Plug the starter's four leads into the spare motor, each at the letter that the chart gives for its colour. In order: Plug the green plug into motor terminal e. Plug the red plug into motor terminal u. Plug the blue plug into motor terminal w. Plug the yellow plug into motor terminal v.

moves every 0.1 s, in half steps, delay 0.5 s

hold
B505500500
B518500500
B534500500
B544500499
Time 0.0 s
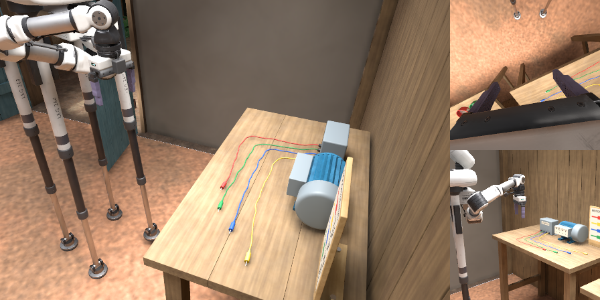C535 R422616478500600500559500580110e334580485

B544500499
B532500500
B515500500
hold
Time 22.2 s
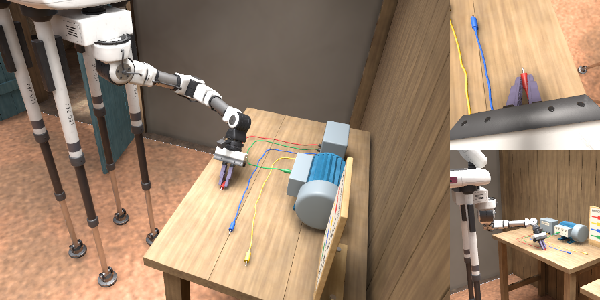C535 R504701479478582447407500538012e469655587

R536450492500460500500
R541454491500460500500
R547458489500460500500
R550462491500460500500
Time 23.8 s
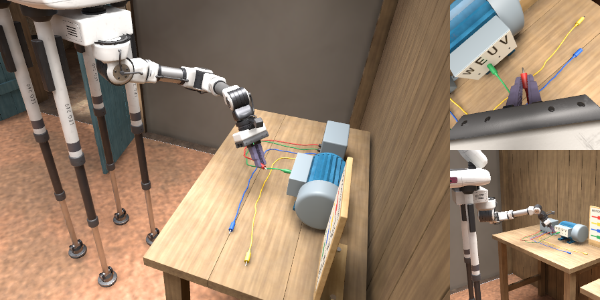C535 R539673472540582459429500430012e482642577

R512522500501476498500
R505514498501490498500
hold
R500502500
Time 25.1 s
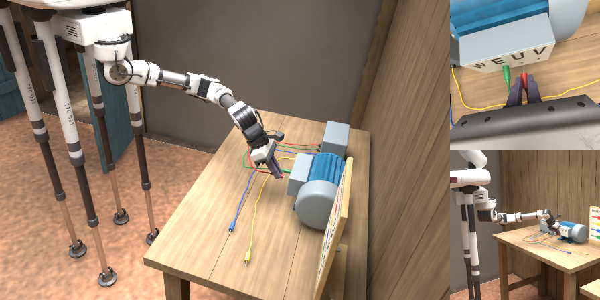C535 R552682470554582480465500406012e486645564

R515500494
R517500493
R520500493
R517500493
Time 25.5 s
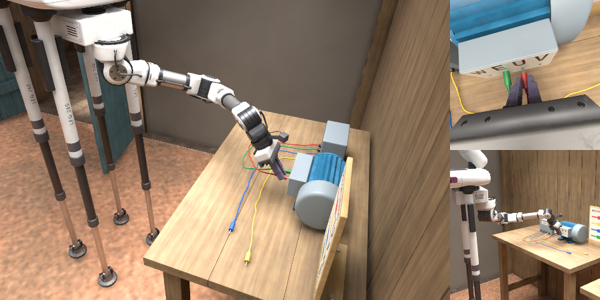C535 R555682469553582480465500406012e487644562

R516500495
hold
R515500494
R509500496
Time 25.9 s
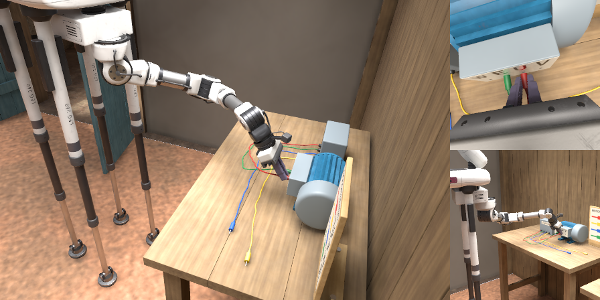C535 R557682468553583480465500406012e488644561

R504500497
R500500500
R497500501
hold
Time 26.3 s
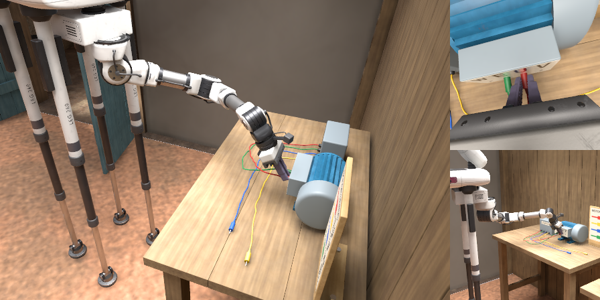C535 R557682468552583481465500406012e488643560

hold
R497500501500500500512
hold
hold
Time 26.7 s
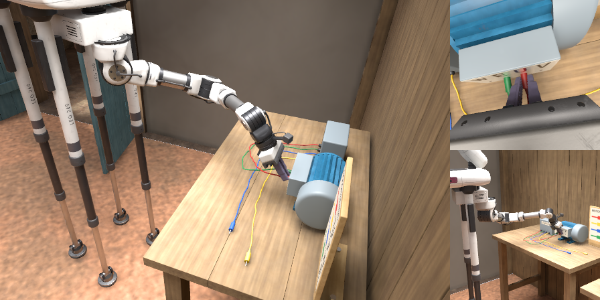C535 R557682468553582480465500406012e488644561

hold
hold
hold
R496488500500516500500
R490474497500532500500
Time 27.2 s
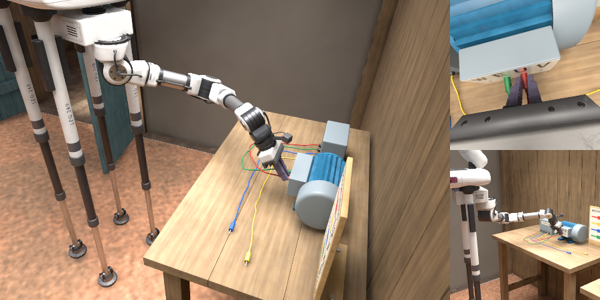C535 R557682468554582480465500406020e487644561

R481460494500538500500
R470456488500538500500
R459462475500538500500
R450474466500538500512
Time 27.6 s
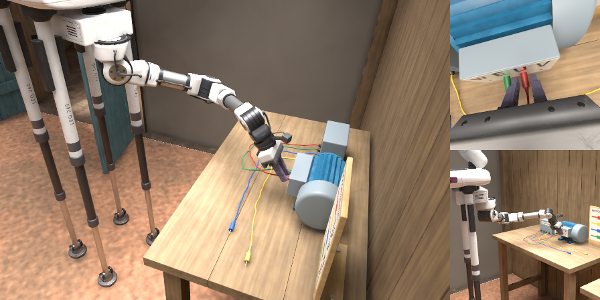C535 R556681468553582478461500408024e487644562

R446486457500538500500
R446494452500538500500
R447502451500538500500
R447506451500538500500
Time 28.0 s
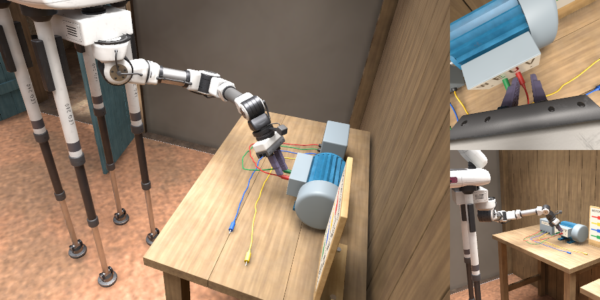C535 R551673466545582464438500422024e487640567

R449510452500538500500
R449514452500540500500
R451518453500540500500
R451520453500538500500e504518472
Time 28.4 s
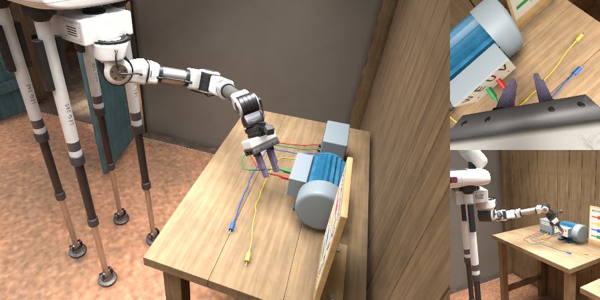C535 R540671456534582454419500441036e487639566

R451522453499538502500
R451524455499538502500
R455530457500538500500
R457534461500538500500
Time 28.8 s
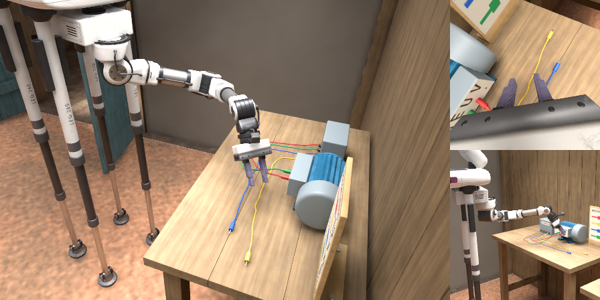C535 R529674446520582446406500466036e488641562

R462538466500538500500
R468540471498538499500
R477538480498538499500
R483534489500534500500
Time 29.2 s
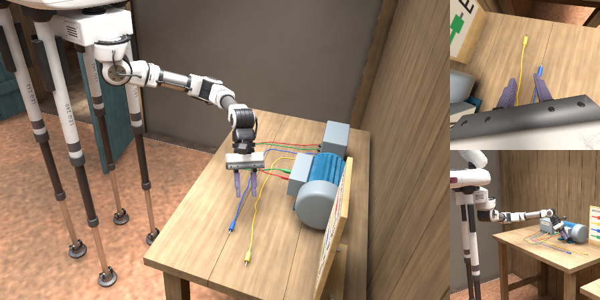C535 R519679437504582443400500493036e489644555

R491526495500522500500
R496518498
hold
R500502500
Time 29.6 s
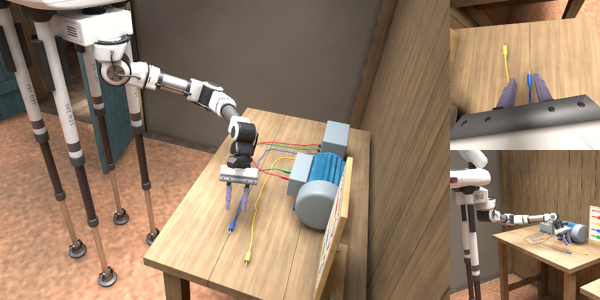C535 R512687430488582443402500521036e489647548

hold
hold
R502516501
R503532499
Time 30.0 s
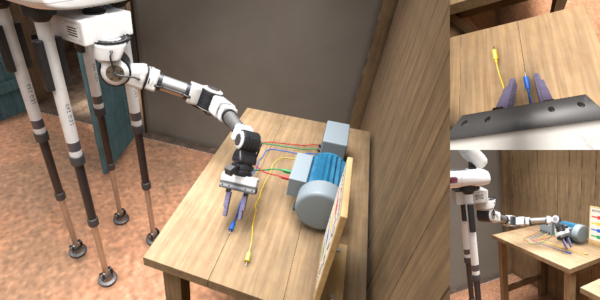C535 R511691430482581445405500530036e489649546

R503542499503500499500
R501540498
R500532500500498500500
R499520502
R502508501
R500502500
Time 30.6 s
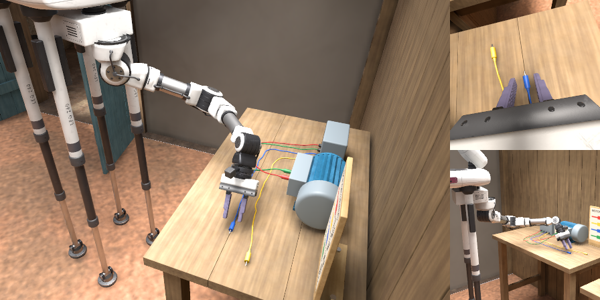C535 R511695430483582445405500530036e488651545

hold
R500500500500500500464
hold
hold
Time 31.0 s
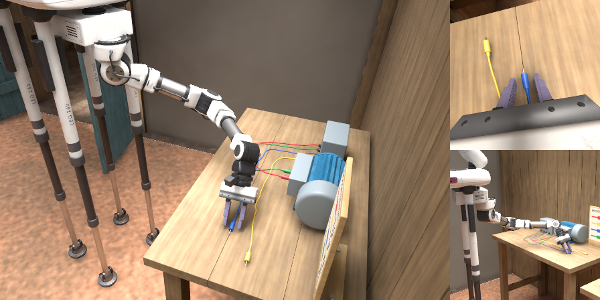C535 R511701430483582445404500530036e487653545

hold
hold
hold
hold
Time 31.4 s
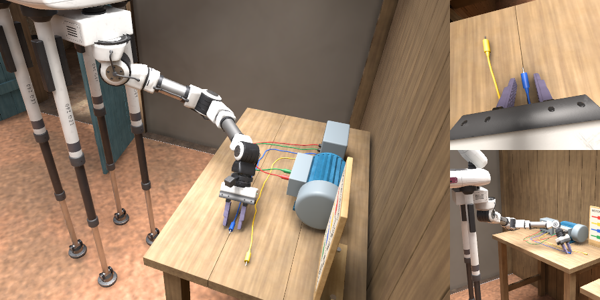C535 R511701430483582445404500530029e487653545

hold
R504484502500486500500
R508466507500470500500
R516452518500462500500
R521446528500462500500
R530446541500462500500
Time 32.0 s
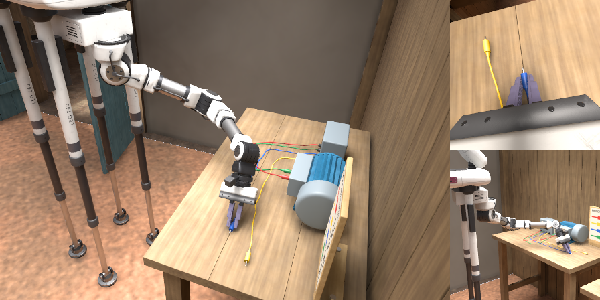C535 R511701430483582445404500530012e487653545

R536448551500462500500e495486547
R539454558500462500500
R542460561500462500500
R544464565500462500500
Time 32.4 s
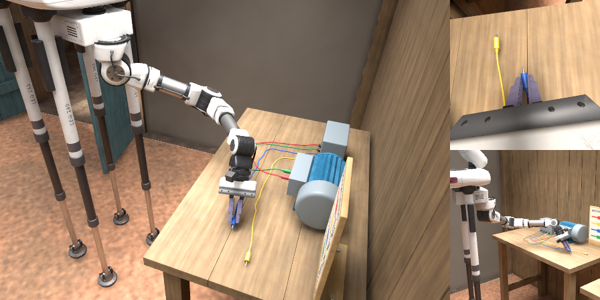C535 R514694432495582443400500509012e488650552

R546468566500462500500
R546472566500464500500
R545476568500464500500
R549480570502462501500
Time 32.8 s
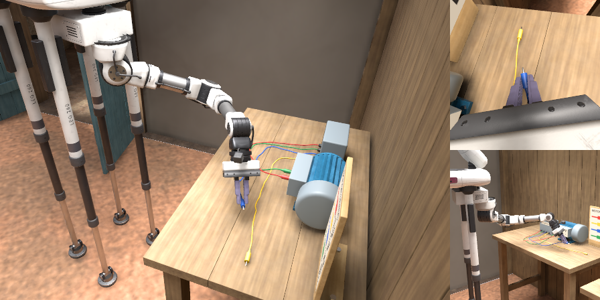C535 R521684443511582444402500482012e486647562

R549482570502462501500
R551484569500462500500
R551488569500462500500
R553494570500462500500
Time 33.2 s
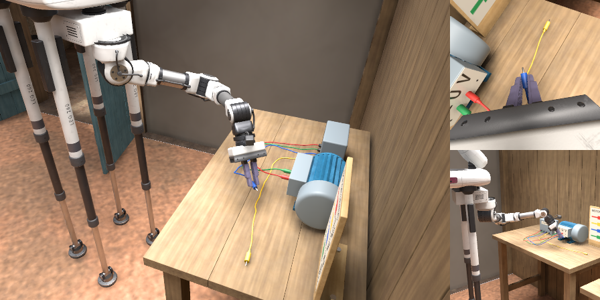C535 R531677457525582448410500456012e484644571

R555502566500462500500
R554512559500462500500
R550524546500462500500
R539532528500462500500
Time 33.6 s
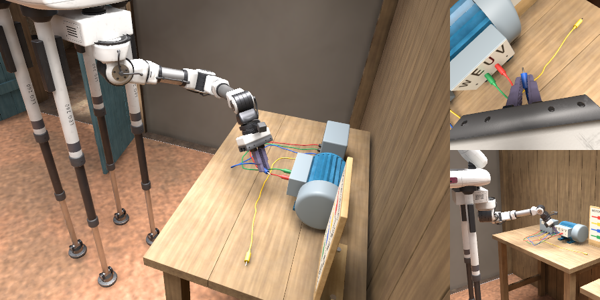C535 R541674471538582457425500433012e481643577

R529536514500464500500
R518528505501478498500
R509520500
R503510499500498500500
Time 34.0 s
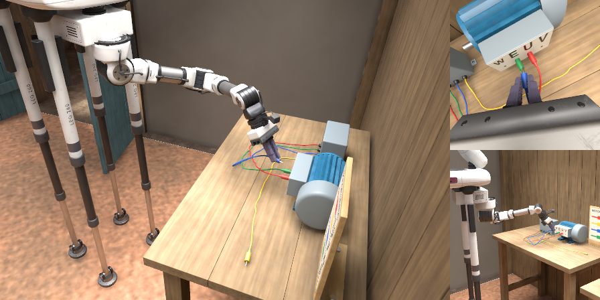C535 R552675485548582469446500416012e480643579

hold
hold
R506498497
R512498495
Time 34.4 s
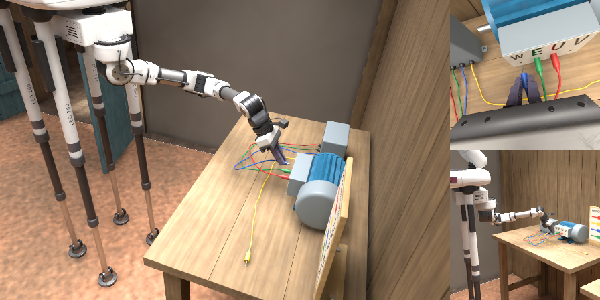C535 R557681487554582480464500407012e480646576

R515498494
R514500496
R514500496
R515500494
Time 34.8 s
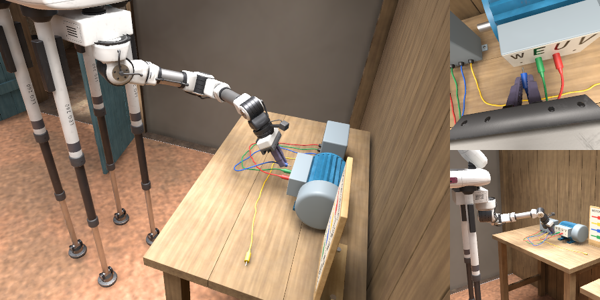C535 R558682487554582480465500406012e481646576

R515498494
R517500493
R517500493
R520500493
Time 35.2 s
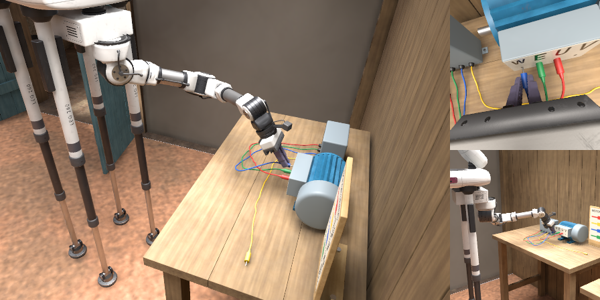C535 R560682486554582480465500406012e482645574

R521500491
R521500491
R515500492
hold
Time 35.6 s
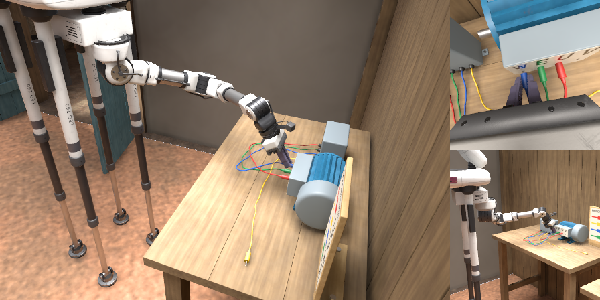C535 R562682486553583480465500406012e483645572

R509498496
R504498497
R501498498
R498498499
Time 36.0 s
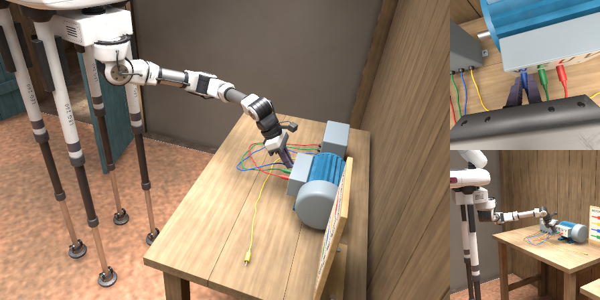C535 R563682485552583481465500406012e484644571

hold
hold
R498498499500502500512
hold
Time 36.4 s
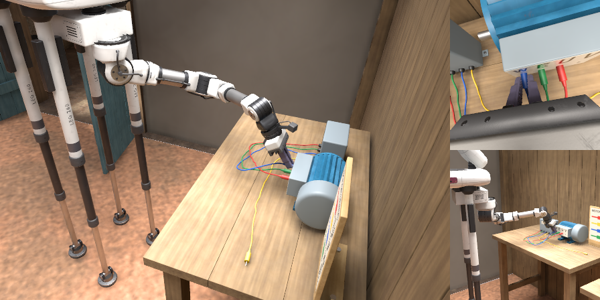C535 R563682485553583481465500406012e483645572

hold
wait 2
R499500502
hold
hold
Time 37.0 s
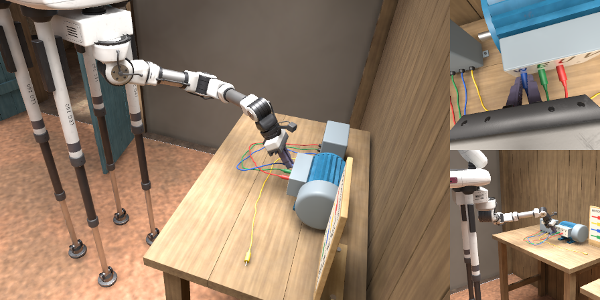C535 R563682485553582480465500406012e483645572

hold
R492480498500516500500
R482460490500532500500
R469450469498540499500
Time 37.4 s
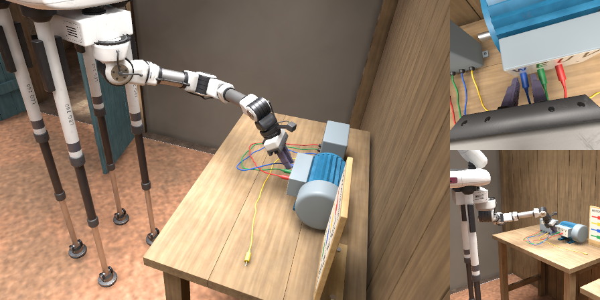C535 R563682485553582480464500407024e483645572

R458456443500542500500
R452470417500542500500
R451484403500542500512
R451496398500540500500
R453502397500540500500
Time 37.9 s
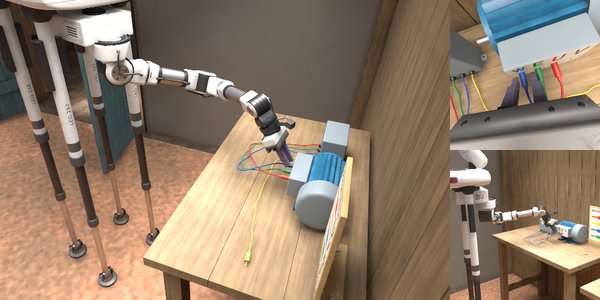C535 R561676484550582472452500413024e483642575

R453506397500540500500
R453510397500540500500
R453514397498542499500
R455516398498542499500
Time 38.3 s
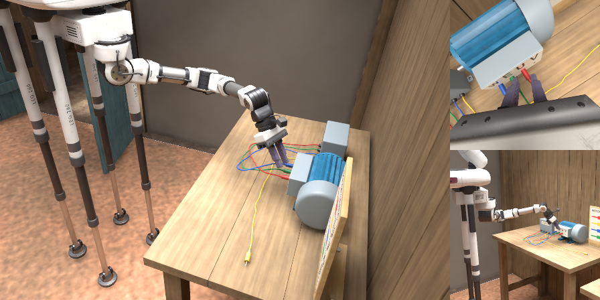C535 R551671466540582459428500431025e487639568

R457520399500540500500
R457522399500540500500
R456526401500540500500
R457530404498540499500
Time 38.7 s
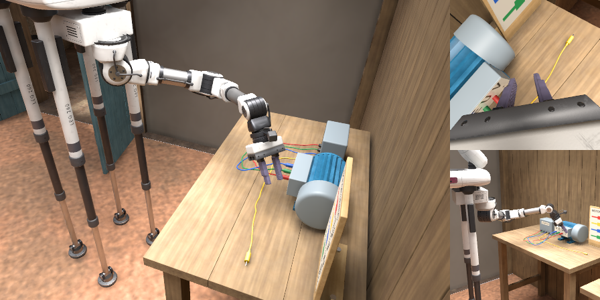C535 R541672445526582449411500455036e491639554

R462536411498540499500
R465540422500540500500
R472542439500540500500
R480540457498538499500
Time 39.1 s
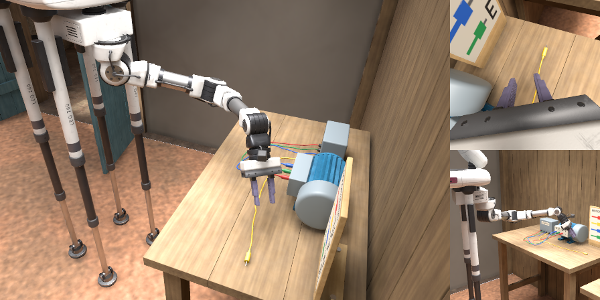C535 R532677424510582444401500483036e493639537

R489534478498524499500
R494524490
R499512497
R500504500
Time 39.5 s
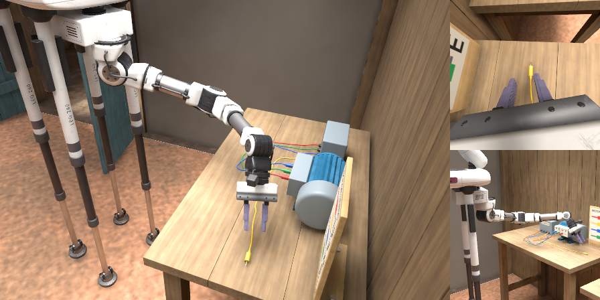C535 R524684406493582443401500512036e491641520

hold
hold
R501516498
R501532498
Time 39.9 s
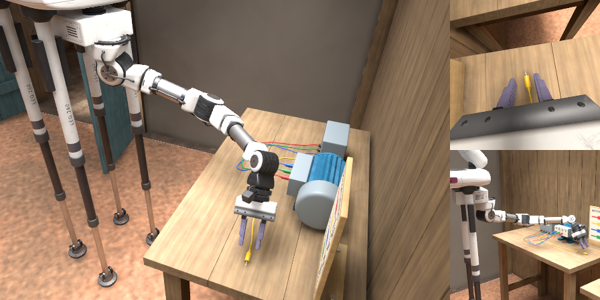C535 R522691402485582444403500526036e489643514

R501542498
R501540498
R498532499
R500522500
hold
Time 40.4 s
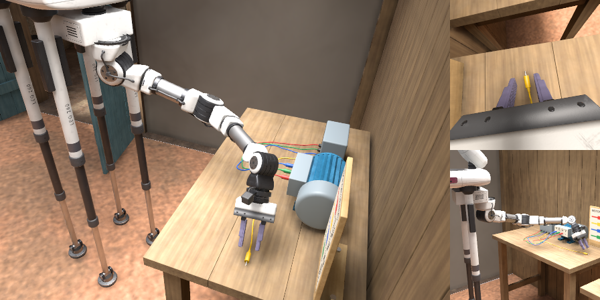C535 R522693401485582444403500526036e489644514

hold
hold
R500500500502500501464
hold
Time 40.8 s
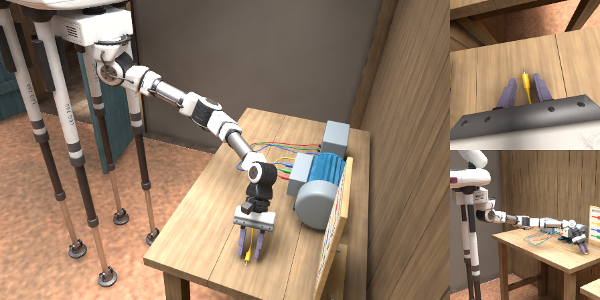C535 R522700401485582444403500526036e487647513

R500500500
hold
hold
hold
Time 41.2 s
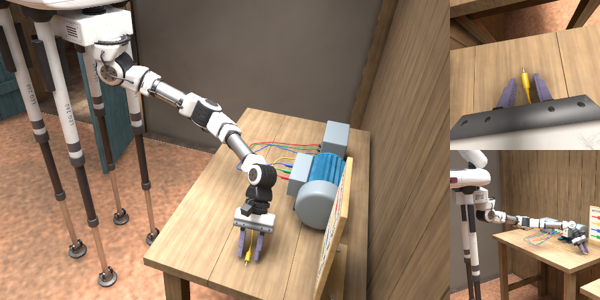C535 R522701401485582444403500526036e487647513

hold
hold
hold
hold
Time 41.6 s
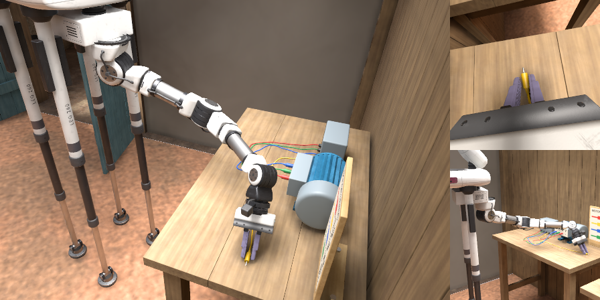C535 R522701401485582445403500526012e487647512

R503484504500484500500
R505466507500468500500e509498539
R509448521498460499500
R512442532500460500500
R517442548500458500500
R519446561500458500500
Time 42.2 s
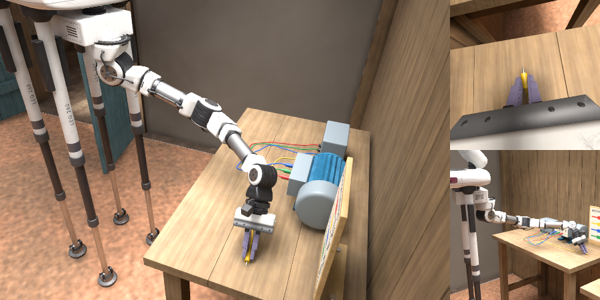C535 R522700401487582444402500522012e488647514

R521452571499460502500
R523458574501460503500
R524464577501460503500
R524468577500458500500
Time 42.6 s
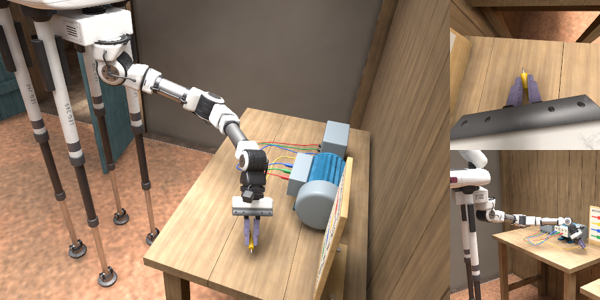C535 R525689408504582443400501493012e491644526

R527472581500458500500
R527476581500460500500
R529480582502460501500
R530484582502460501500
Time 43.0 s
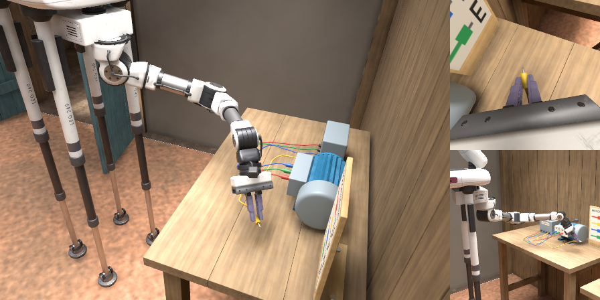C535 R530680423520582446407500464012e492641540

R532490583500458500500
R535498583500458500500
R535510574499460502500
R537522561499460502500
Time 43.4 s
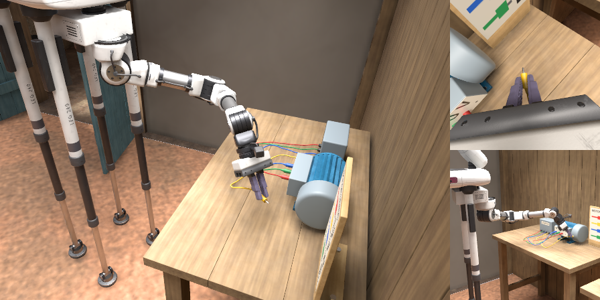C535 R535675440536582454421500439012e491640553

R534532539500460500500
R526536519503462499500
R516532504502476501500
R509522500500490500500
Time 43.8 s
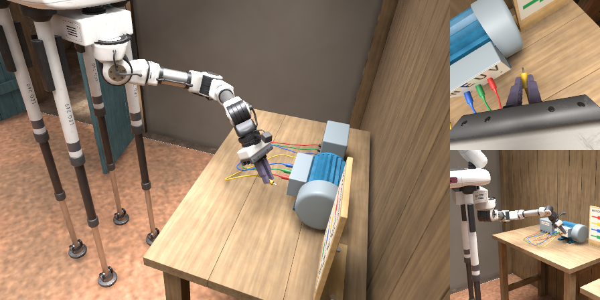C535 R542674457547582466442499418012e489641561

R504510500
hold
hold
hold
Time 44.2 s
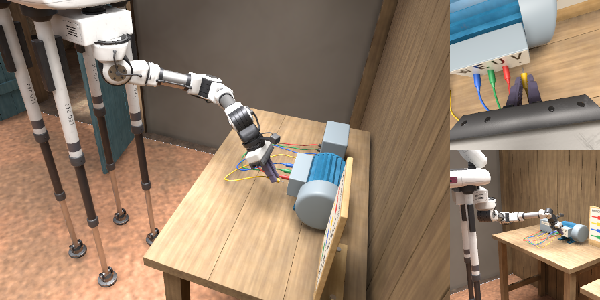C535 R547681462554582479464500407012e488644559

R506498497
R512498495
R515498492
R516498495
R516498495
R514500496
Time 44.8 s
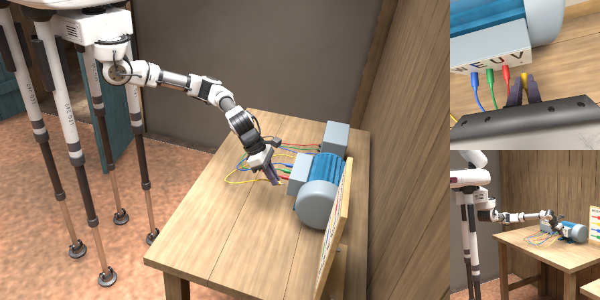C535 R548682462554582480465500406012e488644559

R513500493
R515500494
R515500492500500500500
R518500492
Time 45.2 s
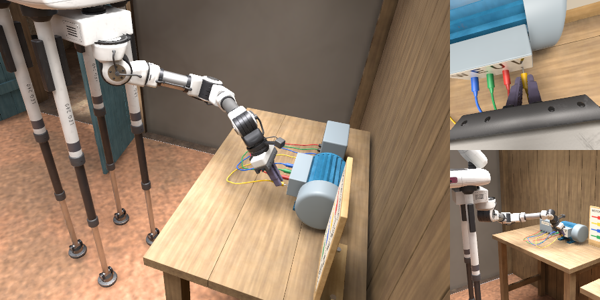C535 R551682461554582480465500406012e489643557

R518500492
R515500492
hold
hold
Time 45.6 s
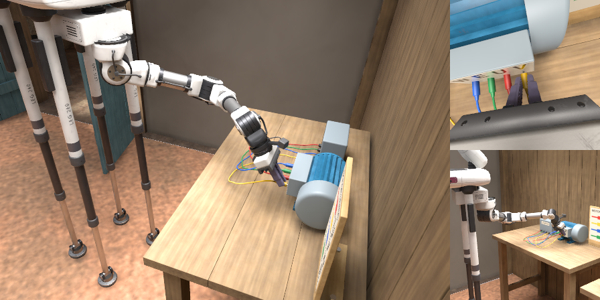C535 R553681460553582480465500406012e490643555

R509500496
R504500497
R501500498
R498500499
